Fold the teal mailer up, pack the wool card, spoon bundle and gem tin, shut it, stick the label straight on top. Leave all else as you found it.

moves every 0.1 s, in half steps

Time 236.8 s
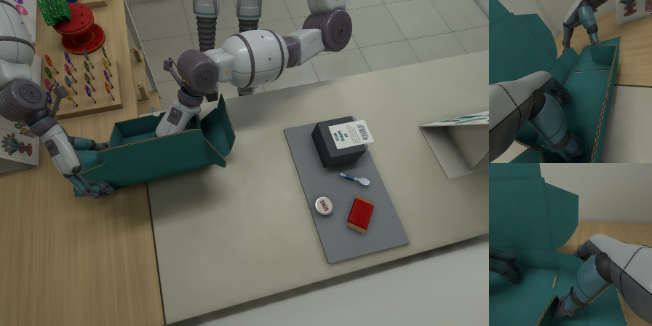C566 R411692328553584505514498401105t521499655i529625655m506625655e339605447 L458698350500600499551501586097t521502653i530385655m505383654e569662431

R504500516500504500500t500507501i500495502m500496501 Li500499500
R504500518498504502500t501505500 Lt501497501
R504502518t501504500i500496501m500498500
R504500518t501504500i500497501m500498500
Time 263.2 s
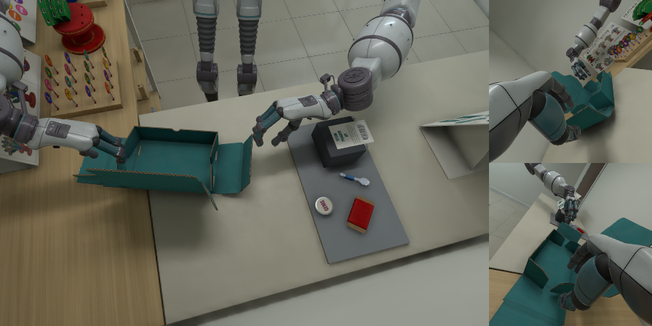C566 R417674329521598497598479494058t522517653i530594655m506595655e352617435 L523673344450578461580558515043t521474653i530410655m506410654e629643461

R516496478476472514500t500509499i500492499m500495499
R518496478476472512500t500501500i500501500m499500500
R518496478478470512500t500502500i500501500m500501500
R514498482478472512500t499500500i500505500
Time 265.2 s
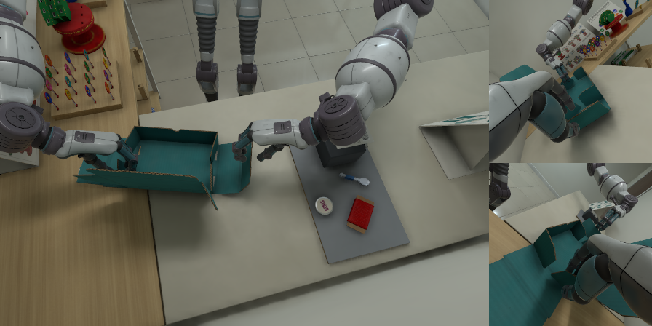C566 R421687325514596477596493527026t522534653i530580655m506580654e358620431 L513677333469594488595531495028t521466653i530418654m506417654e613634428

Rt500505500i500495500m500495500 L488540502t501486497i500508498m500504499e490512500
Rt500505500i500495500m500495500 L492524500t500499500i500501500m500502500
Rt500505500i500495500m500495500 Lt500496499i500503500m500502500
Rt500505500i500495500m500495500 Lt499506502i500497502m500500501
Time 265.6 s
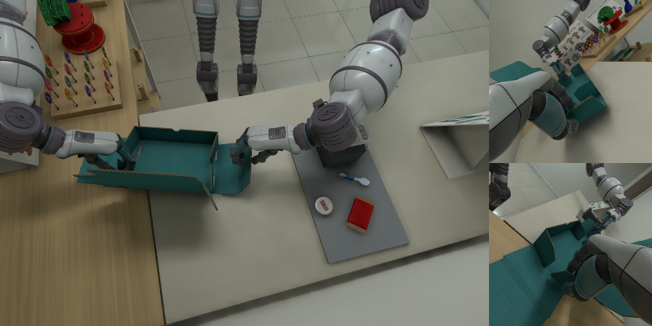C566 R421687325514596477596493527014t521540653i530574655m506573655e358620431 L511682333469594488595531495019t522461652i530422654m506419654e611635428

Rt500505500i500495500m500495500 Lt500503501i500499501
Rt500505500i500495500m500495500 Lt500499501i500503500m500504500
Rt500505500i500494500m500495500 Lt500496500i500506500m500505500
Rt500505500m500495500 Lt500495500i500506500m500505500
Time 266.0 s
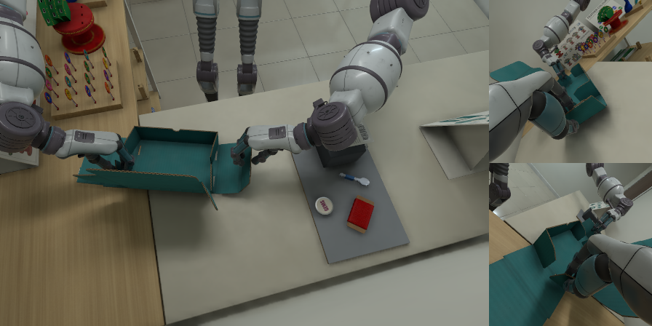C566 R421687325514596477596493527002t522545654i530567655m506568655e358620431 L511682333469594488595531495017t522461653i530424655m506422654e611635428

Rt500505498i500497498m500498498 Lt500495500i500506500m500505500
Rt502517493i500491495m500494496 Lt500496500i500506500m500505500
Rt503528488i499484492m501491494 Lt500496500i500506500m500505500
Rt503529487i499481492m501490495 Lt500496500i500506500m500505500
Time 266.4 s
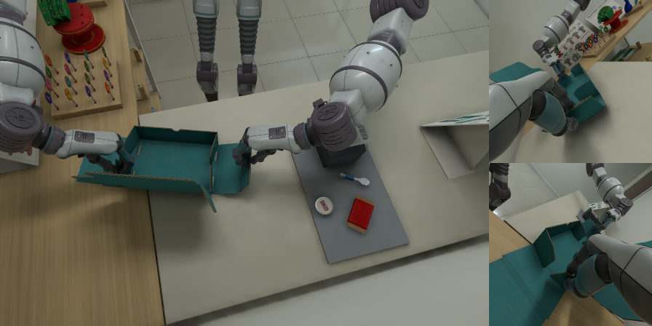C566 R421687325514596477596493527000t522548652i530566654m506567654e358620431 L511682333469594488595531495005t522456653i530431655m506428655e611635428

Rt503528488 L500500500t500496500i500505499m500505500
Lt500496500i500502499m500505500
Lt500495498i500506498m500501499
Lt502483493i499513495m500504497
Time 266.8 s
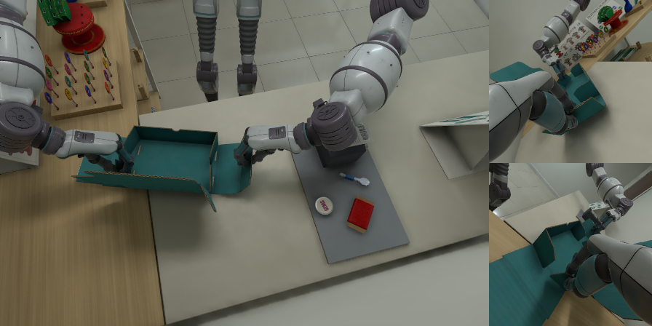C566 R421687325514596477596493527000t522548653i531565654m506566654e358620431 L511682333469594488595531495000t522453653i530434655m506433654e611635428

Lt503472488i499520492m501507495
Lt504470487i499521490m501509495
Li498521490
Lm500508496
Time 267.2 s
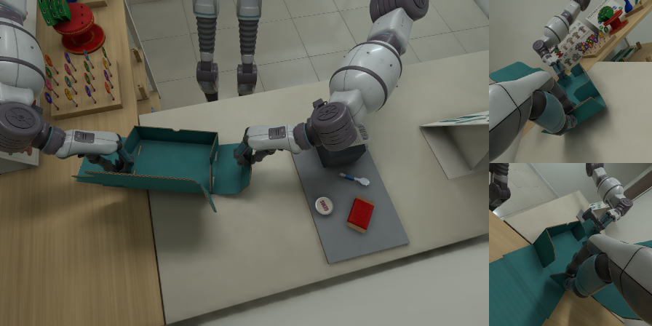C566 R421687325514596477596493527000t522548653i531565654m506567654e358620431 L511682333469594488595531495000t521452653i530435655m506434653e611636428

hold
hold
hold
hold
R494500500500492500500 L492500526500494500500
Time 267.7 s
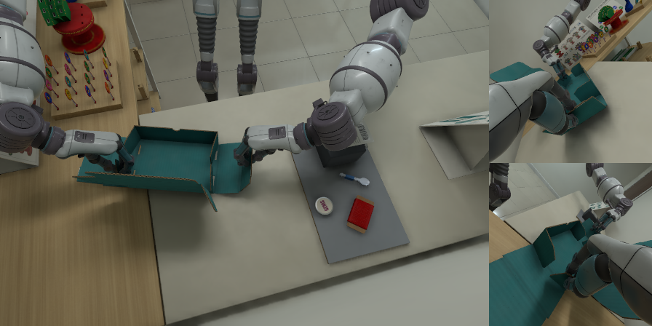C566 R421687325514596477596493528000t522548653i531565654m506567654e358620431 L511682333469594488595531496000t524452653i534436655m506434653e611636428

R490500500500484500500 L483500550500486500500
R488500502500482500500 L479500566500482500500
R490500502500482502500 L479498564500482500500
R488500502500482502500 L477500562500482502500
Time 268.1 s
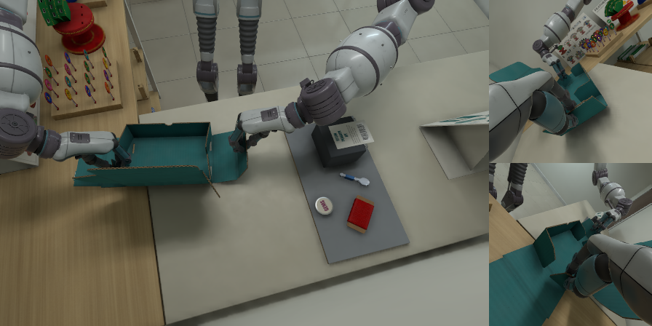C566 R419687326517596479591493540000t522548653i531565654m506567654e360620429 L507682345471594483595530508000t524452653i534436655m506434653e618636437

R488500500500482500500 L475502562500482502500
R488500500500480500500 L475500560500482500500e532494532
R490500502498482500500 L475498558500484500500
R492504508492488500500 L486498536500490502500i494521490m501506497
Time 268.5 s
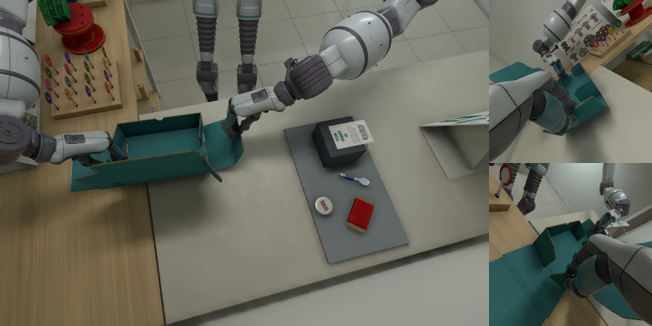C566 R416687326520596480585493551000t522548653i531565654m506567654e363619425 L502682356473594479593531520000t524452653i534436655m506434653e624636444

R494508514484496500500 L494502516
R496512516478500498500e461506545 L500500502
R496514514476502496500
R496516514478502496500
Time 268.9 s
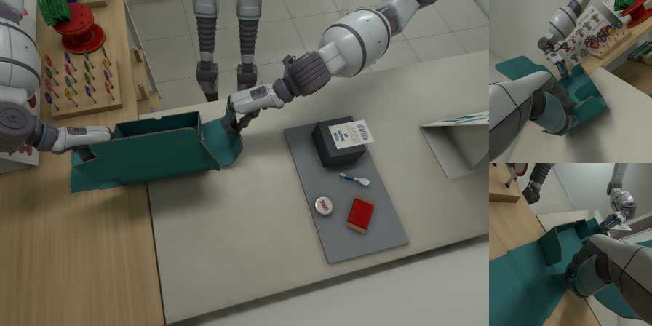C566 R416688329522592466585499553000t522548653i531564654m506567654e356620433 L501682357473594479593532520000t523452653i533435655m507434653e625636445

R496518512478500496500
R498514508
R498510502494500498500
hold
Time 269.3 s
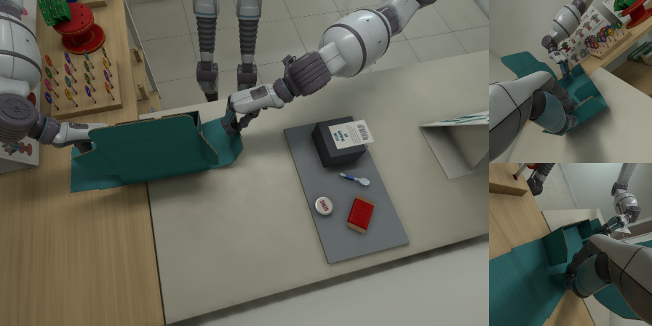C566 R415689330524588459585502553000t522548653i531564654m506567654e353622439 L501682357472594479593532520000t523452653i533435655m507434653e625636445

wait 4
L500500496
Lt502470487i496523489m500506498
Rt505528488m501490495
hold
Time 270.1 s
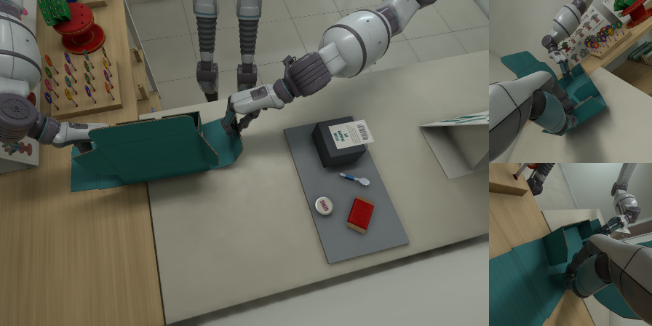C566 R415689330524588459585501553000t522548653i531564654m506567654e353622439 L501682357472594479593532520000t522452653i529435655m506434654e625636445

Li499522490m500507497
L492494498502500492500
L480482496504502478500
L468472494506504466500
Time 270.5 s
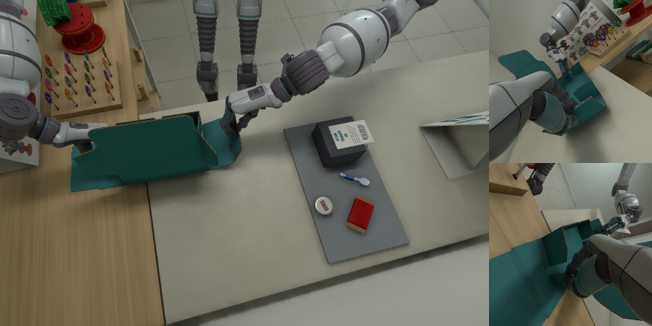C566 R415689330524588459585502553000t522548653i531564654m507566654e353622439 L500681357478596481594526520000t522452653i533435655m506434654e623635442

L460468493509502462500i496523489
L456468491509500462500
L450468489507500462500
L444470487507500462500
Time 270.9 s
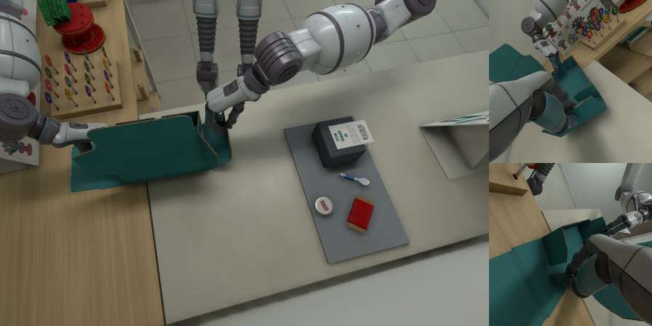C566 R415689330524588459585501553000t522548653i531564654m507566654e353622439 L493675355503599486598500521000t522452653i530435655m506434654e611632425

L438470487506500464500
L434474487506500464500
L430480487506502466500
L448490491504502478500t502485494i499511495m500504498
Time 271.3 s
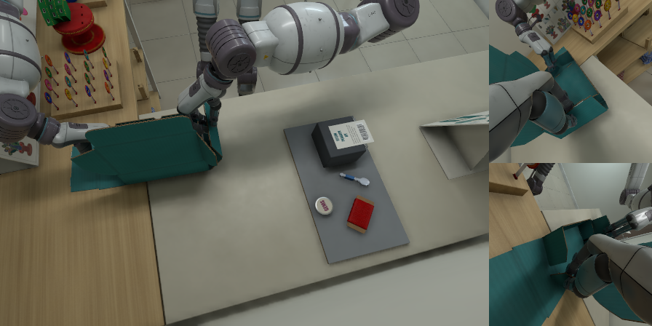C566 R415689330524588459585501553000t522548653i531564654m507566654e353622439 L482670352528596491595475520000t522452653i530435655m506433654e592626408

L484498498502500496500t501500500i500501500m500501500
R502508500 L518504504498500510500t500501500i500499500m500499500
L532504504498500518500
L530504504498500518500
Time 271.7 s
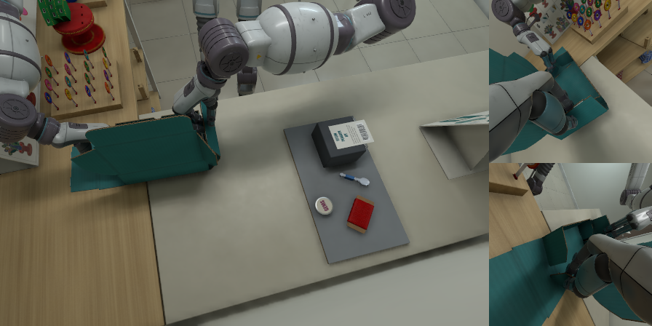C566 R415689330524588459585501553000t522548653i531564654m507566654e353622439 L481670353527596491595475520001t521454653i530433655m506432655e593627409

L526504502498500518500t500499500
L524506504496500516500t500502499i500497499m500497499
L526506504498500516500t500507500i500490499m500493500e548504535
L526508504498500516500t500503499i500493499m500497500
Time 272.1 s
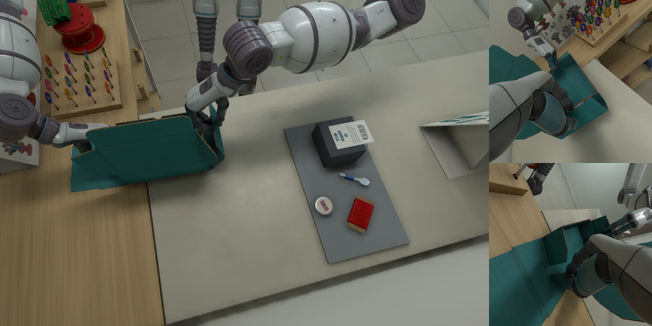C566 R415689330524588459585501553000t522548653i531564654m507566654e353622439 L487671354514598489597488520006t521456653i530430654m506429654e602629416

L524508502498500514500t500505500i500494500m500496500
L522514502498500514500t500503500i500497500m500497500
L520512502498500514500t500507501i500495501m500493501
L520512502498500514500t500504501m500495501
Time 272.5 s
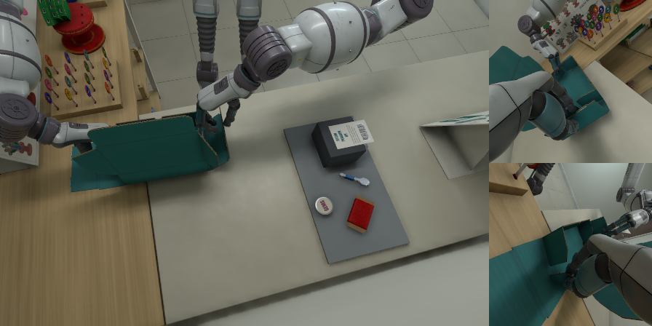C566 R415689330524588459585501553000t522548653i531564654m507566654e353622439 L491673355504599487598499520018t521462653i530423654m506424654e609631423

L522510502498500514500t500506500i500494500m500493500
L518494502498500512500t500503500i500497500m500497500
L514464502498500508500t500505500i500495500m500495500
L520446502498500510500t500502500i500498500m500498500
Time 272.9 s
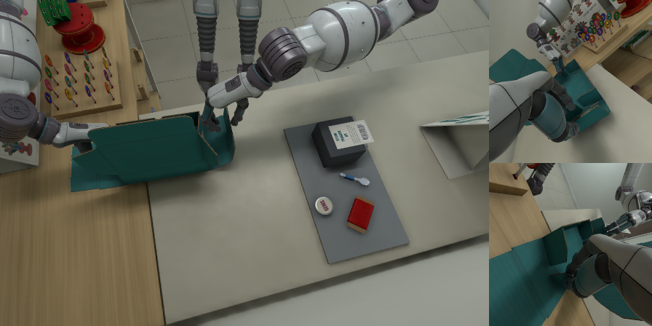C566 R415689330524588459585502553000t522548653i531564654m507566654e353622439 L494671355496599485598507520029t521468653i530418655m506418655e615631428

L538454507496500514500t500505500i500496500m500495500
L566482515494500522500t500503500i500498500m500498500
L590506521492500530500t500504500i500496500m500496500
L586532519490498536500
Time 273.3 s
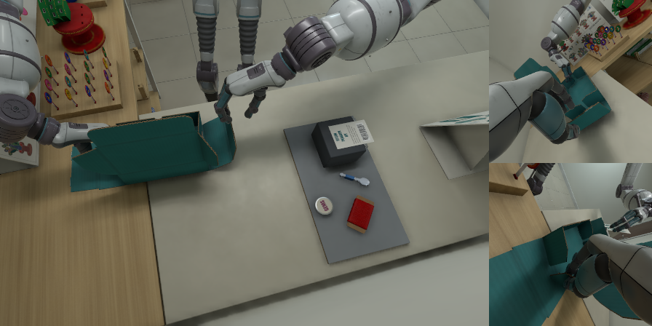C566 R415689330524588459585501553000t522548653i531564654m507566654e353622439 L505665358482596480596522519037t521472653i530414655m506414655e628628441

L554552511489498538500i500497500
L516568500489498538500t501502500i500498500m500498500
L496576492488498536500t501501500i500498500
L492566492490496528500e479562548
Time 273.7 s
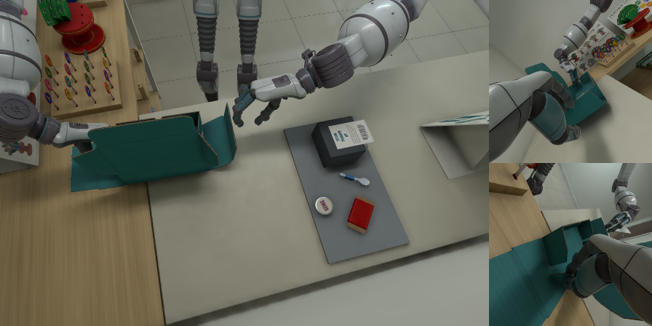C566 R415689330524588459585502553000t522548653i531564654m507566654e353622439 L510676359459587472587547517042t521474653i530411655m506411655e633635457

L496538496
Rt505529487
hold
L500504500500500500500
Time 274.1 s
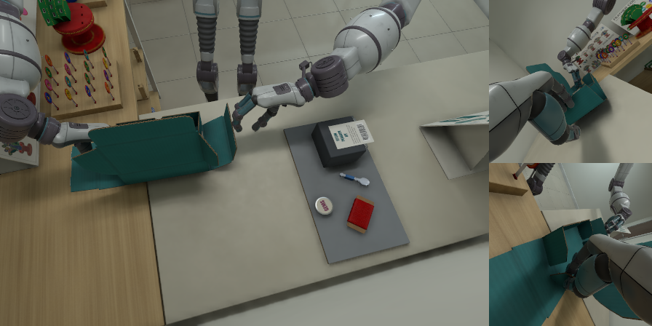C566 R415689330524588459585502553000t522548652i531564654m507566654e353622439 L510680359454583469583553517043t522474653i530410655m506410655e631639460

hold
L500502500
L492504498500500504500t500503500i500498500m500497500
L478508498500500508500
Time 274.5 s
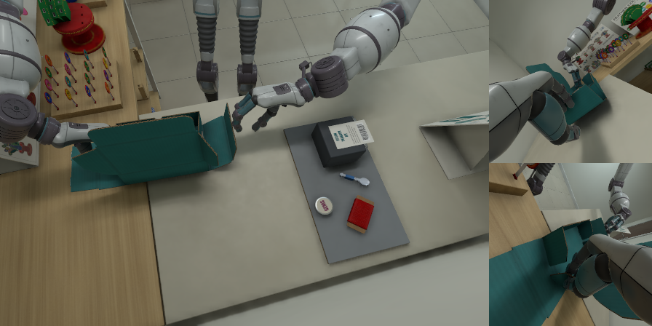C566 R415689330524588459585502553000t522548652i531564654m507566654e353622439 L510680359454583469583553517043t522474653i530410655m506410655e631640461

L468512498498500512500t500503500i500497500m500497500
L464512496498500514500t500503500i500497500m500496500
L464514496498500514500
L462512495496500512500t500504500i500495500m500496500
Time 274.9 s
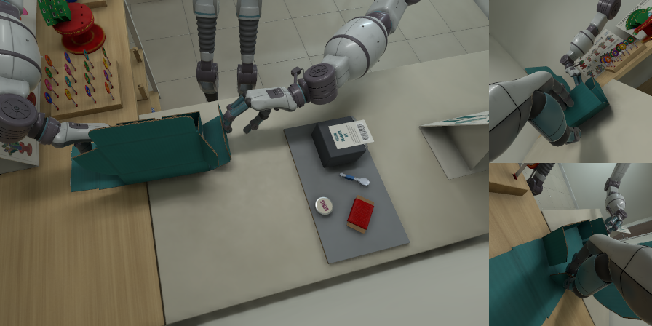C566 R415689330524588459585502553000t522548652i531564654m507566654e353622439 L503682358445577468577561516051t521478653i530406655m506405655e624648463

L462512493496500512500t500502500i500497500m500498500
L460512493496498512500t500505500i500493500m500496500
L460514491498498510500t500502500i500496500m500499500e462532503
L462512491498498508500t500504500i500495500m500497500
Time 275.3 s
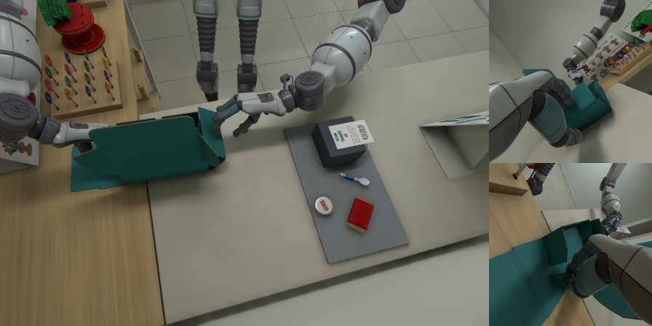C566 R415689330524588459585502553000t522548652i531564654m507566654e353622439 L495684357439572466572568515060t521482653i530400655m505402655e615657464

L464512490496498506500t500500501i499500500m500501500
L466516490496496504500t500500501i500501500
L472510490t500499500i500503500m500501500
Li500503500
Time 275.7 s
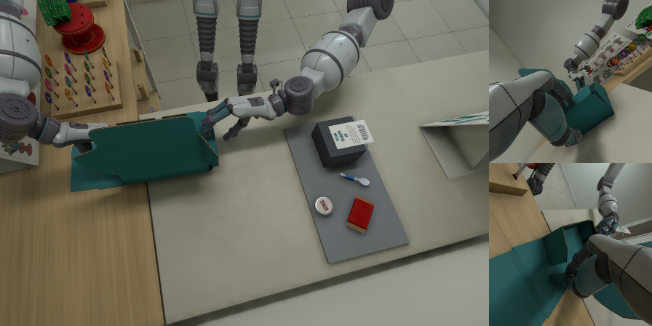C566 R415689330524588459585502553000t522548652i531565654m507567654e353622439 L488686355438569463569571514061t521482654i530399654m505402655e609662464

Li500503500
L500504498500500500500i500503500
Li500503500
Li500503500
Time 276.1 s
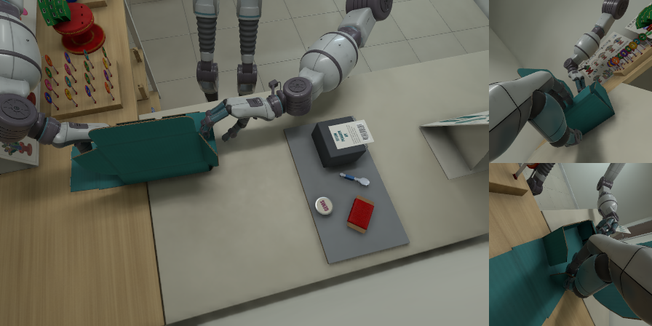C566 R415689330524588459585502553000t522548652i531565654m507566654e353622439 L488686354437568463569571514060t521482653i530401655m505402655e608662464

Li500503500
L494502498t500497500i500501500m500503500
L488500496500498498500t500495500i500503500m500502500
L482498496498498496500t500494500i500503500
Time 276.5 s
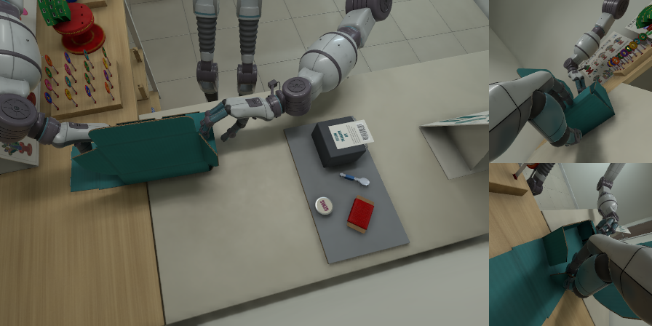C566 R415689330524588459585502553000t522548652i531565654m507566654e353622439 L487686354438569463569571514056t521480653i530402654m506404655e608662463

L480496494t500494500i500505500m500502500
L472494490498498492500t500495499m500503499
Rt506529488 L460488483498494484500t500496499i500504499m500504499e523450428
L458484479496492476500t500497500i500504500m500504500e533424404
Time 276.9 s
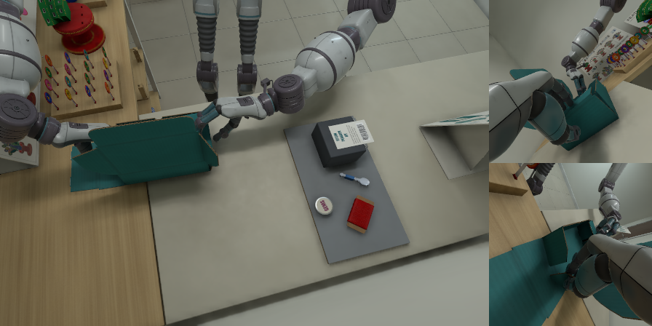C566 R415689330524588459585502553000t522548653i531565654m507566654e353622439 L481685352443572460573567515046t521473653i530407654m506407654e609658456

L472490486494494474500t500498500i500503500m500503500e529426414
L482498492494496472500t500497500i500503500e505462450
L486506494494496468500t500495500i500503500m500502500
L486510492494494464500i500503500
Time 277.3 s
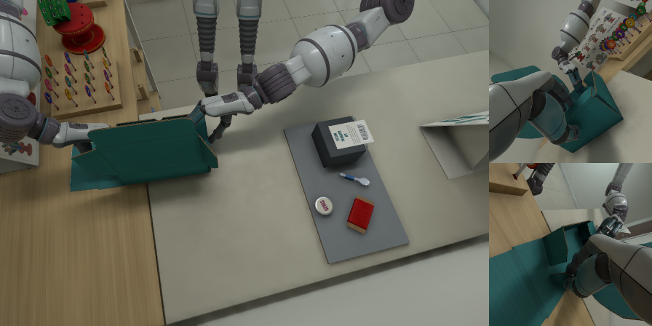C566 R415689330524588459585502553000t523548653i531565654m507566654e353622439 L478684350460580456584551516042t522473653i530409654m506410654e611649444

L488516490493492460500t500495499i500503500m500502500
L490520490493492458500t500495499i500504500m500503500
L494522490491492462500
L498522490488494466500
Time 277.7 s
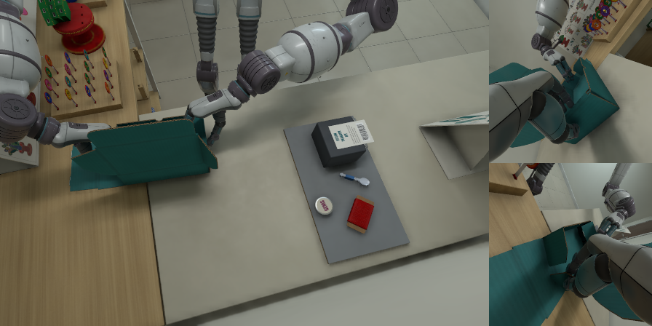C566 R415689329524588459585502553000t523548653i531565654m507566654e353622439 L477687348484585450594528518036t521469652i530412654m506413654e602655443

L500522492488494470500t500497500i500504500m500502500
L502518494486496472500
L502520494486496474500t500498500i500504499
L504522492486496474500m500501500
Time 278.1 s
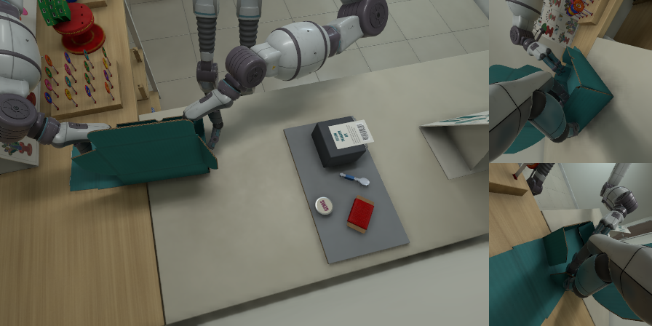C566 R415689330524588459585502553000t523548653i531565654m507566654e353622439 L478691346502582442598511519031t522466652i530413655m506415654e596658442

L502520494488498480500t500498500i500504500m500502500
L502514496490500488500t500497500i500504500
L504514498490500494500t500496499i500505499m500502499
L506514498490498494500t500496499i500506498
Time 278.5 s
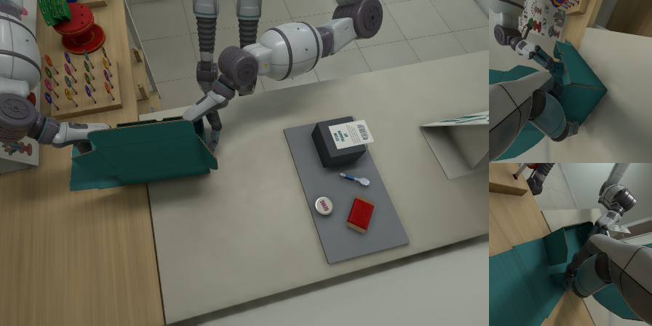C566 R415689329524588459585502553000t523548653i531565654m507566654e353622439 L478693345510576436598503519027t522463652i530414654m506417654e594660442

L506516498490498494500t500497499i500506499m500502500
L506516496492500494500t500497499i500506499m500501500
L506518496492500496500t500497499i500507499m500501500
L508518496492500496500t500497500m500501500
